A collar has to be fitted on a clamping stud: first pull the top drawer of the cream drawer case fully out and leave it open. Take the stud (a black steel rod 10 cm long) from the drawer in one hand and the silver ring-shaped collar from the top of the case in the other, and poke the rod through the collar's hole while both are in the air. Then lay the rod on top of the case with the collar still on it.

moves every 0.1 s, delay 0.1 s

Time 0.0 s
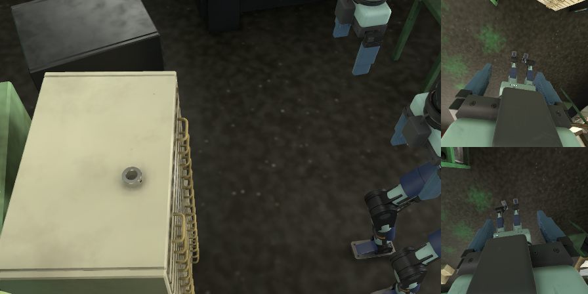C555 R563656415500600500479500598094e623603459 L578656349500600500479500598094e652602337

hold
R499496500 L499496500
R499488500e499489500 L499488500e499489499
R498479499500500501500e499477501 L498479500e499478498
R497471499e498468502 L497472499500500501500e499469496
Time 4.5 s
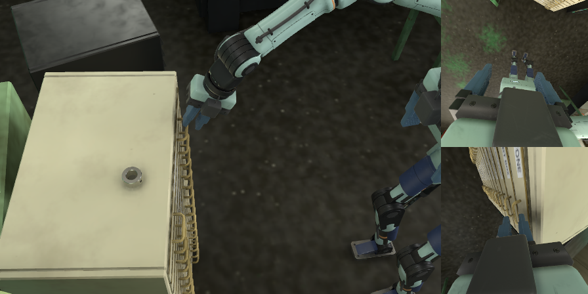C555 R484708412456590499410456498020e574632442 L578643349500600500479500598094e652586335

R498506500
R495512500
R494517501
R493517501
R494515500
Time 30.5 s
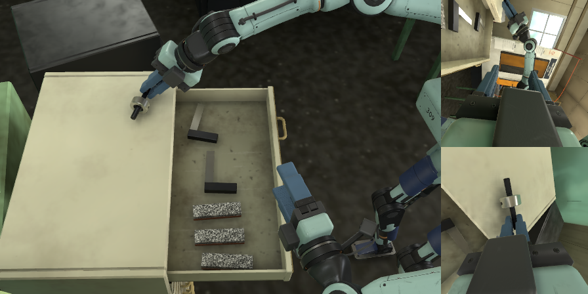C555 R459693423430572500430432520013e571641443 L527672355466500594500400500066e613637306

R500500500500500500500
hold
hold
R504496500
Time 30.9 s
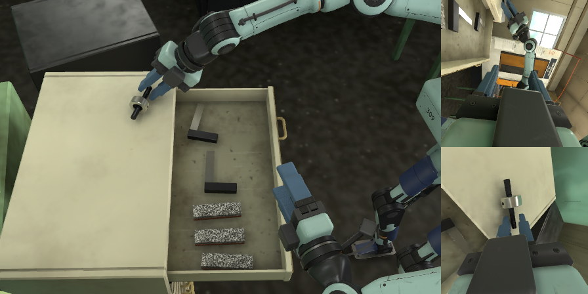C555 R459693423430572500430432520021e571641443 L527672355466500594500400500066e613637306

R510490499500500500539e505481510
R517481500
R522476503
R526469506
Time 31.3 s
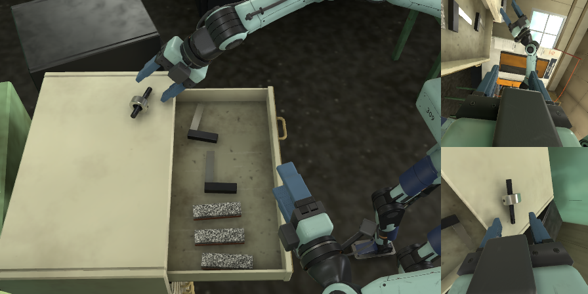C555 R464687423430572500430432520060e574631448 L527672355466500594500400500066e613637306

R529465509
R529462512
R527463514
R522470512
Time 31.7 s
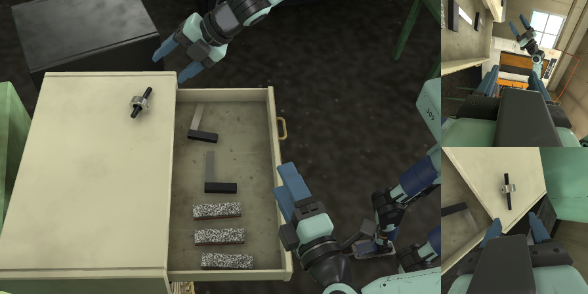C555 R473675426430571500430431520060e581619453 L528672355466500594500400500066e613637306

R516478508
R509488504
hold
hold
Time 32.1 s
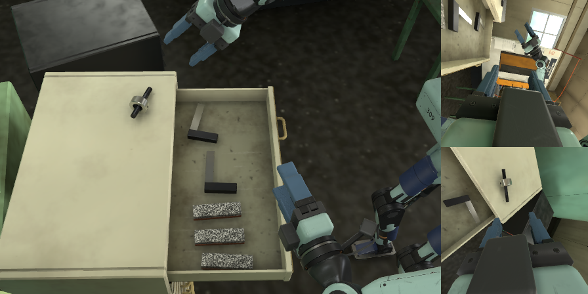C555 R479668429430572500430432520060e588611457 L528672355466500594500400500066e613637306

hold
hold
hold
hold
